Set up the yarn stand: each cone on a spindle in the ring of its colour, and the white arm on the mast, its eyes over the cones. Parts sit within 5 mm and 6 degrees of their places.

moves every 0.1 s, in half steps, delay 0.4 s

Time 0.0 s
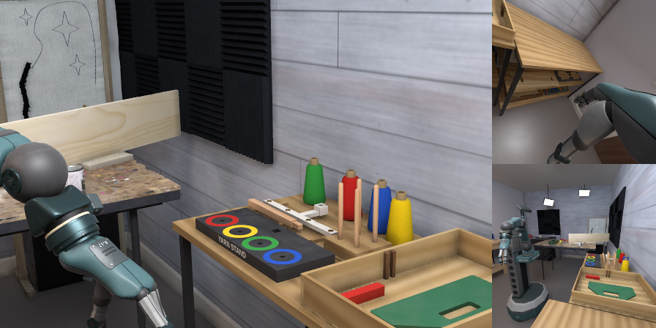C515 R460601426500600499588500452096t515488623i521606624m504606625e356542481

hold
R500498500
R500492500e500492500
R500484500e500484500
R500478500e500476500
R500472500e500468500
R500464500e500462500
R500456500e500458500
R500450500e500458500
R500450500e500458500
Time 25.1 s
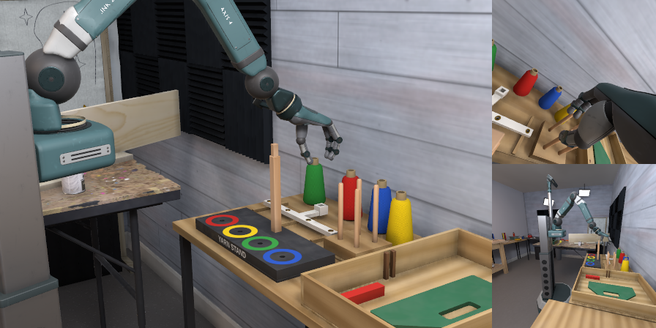C515 R545596615516599504595484526032t515523624i524570626m507571625e460477589

R502504497500500500500i500501500
R501500498
hold
hold
R491498498
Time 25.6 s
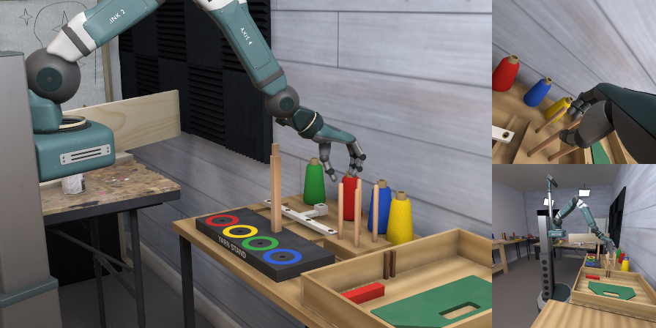C515 R553602610518598504596481521030t515524624i524570625m507570625e466484587

R484498495
R488498496
hold
hold
hold
R498514499t500505500i500495500m500496500
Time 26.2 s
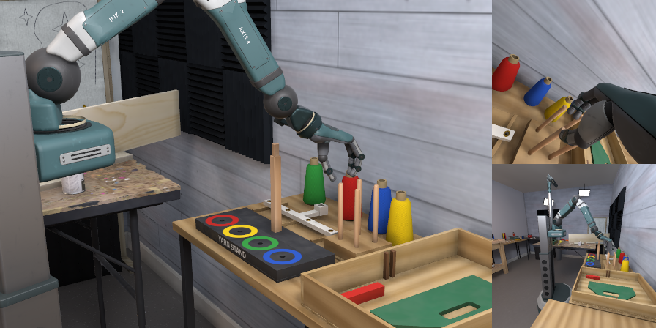C515 R552601610518598504596481521030t515524624i524570625m507570625e466483587

R498532499
R500558500t500505500i500494500m500496500
R502574501t500504500i500494500m500496500
R500578500t500504500i500494500m500496500
R500570500t500504500i500494500m500496500
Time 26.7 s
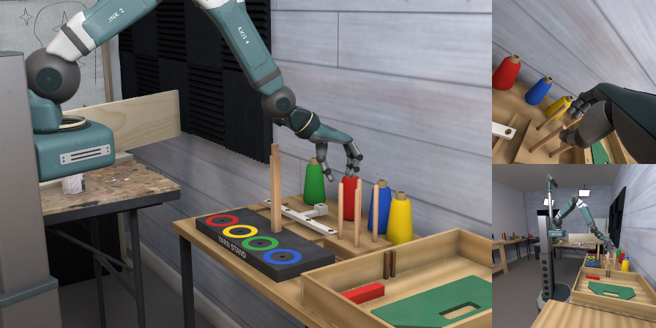C515 R551603609518598504596481521027t515526624i524567626m507568625e467485587

R498552499t500504500i500494500m500495500
R500532500t500504500i500494500m500496500
R500514500t500504500i500494500m500495500
Rt500505500i500494499m500495500
Rt500501500i500498499m499500500
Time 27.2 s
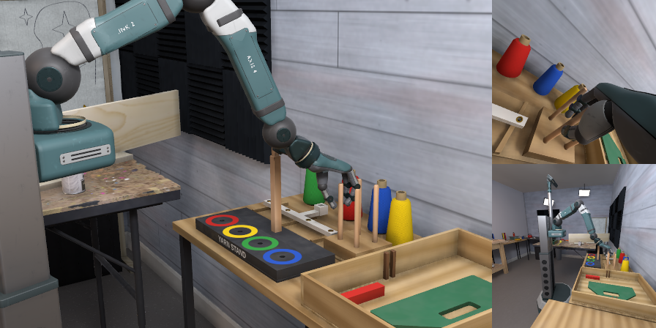C515 R552622609518598504596481521013t515533624i524559626m507562625e475498589

Rt500504498i499498499m500499499
R500498500i499500500
R500486500t500506499i499498500m500496499
R500470500t500505499
R498450499i500497499
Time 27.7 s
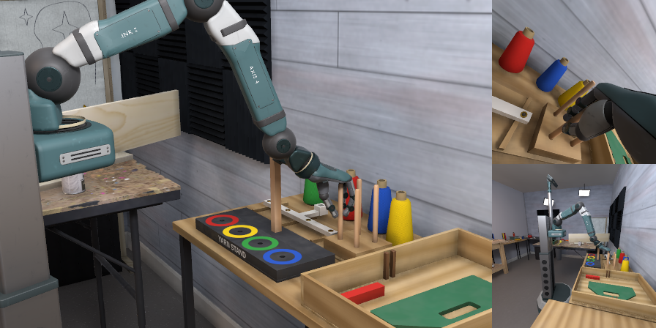C515 R551625609518598504596481521005t515536625i524552625m506558626e476500589

R491436498
R467434498
R440438497
R412444497500496500500
R394454501500494500500
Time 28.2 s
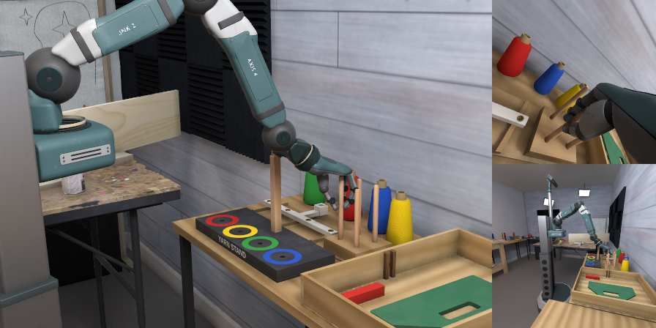C515 R551617609518598504596481521003t515537624i524552625m506558626e472492588

R384466508499492502500
R382476517499490502500
R383484530499486502500
R384494541499482502500
R391504556500478500500
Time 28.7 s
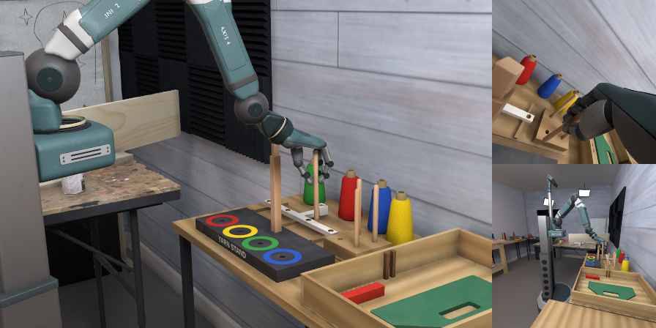C515 R533603609519598504595480523003t515537624i524551625m506558626e460477587

R400512570500474500500
R410520583500470503500i499500500m500496498
R420528593500468503500
R432538601502468501500
R443546602502470501500
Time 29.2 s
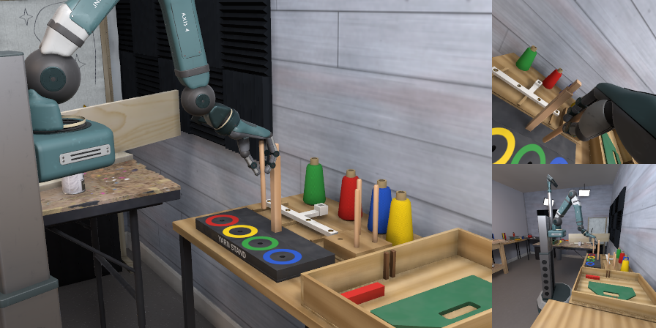C515 R503599617518598506591481537003t515537624i524551625m506558626e448468592

R456550589500474500500
R468550569500482500500
R482544541502490501500
R491534518
R495520506
